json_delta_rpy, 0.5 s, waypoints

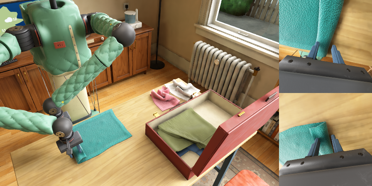R 719 -223 38, 0 8 -100, -1 -100 -8, 37. L 553 -221 38, 1 9 -100, 0 -100 -9, 40. Base. Camera 1415 -301 939, -64 44 -63, 56 83 1

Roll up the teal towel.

{"right": {"position": {"x": -0.4, "y": 0.9, "z": -19.3}}, "left": {"position": {"x": -0.1, "y": -0.4, "z": -19.7}, "rotation": {"roll": 0.2, "pitch": 0.3, "yaw": 0.0}, "grip": 0.34}}
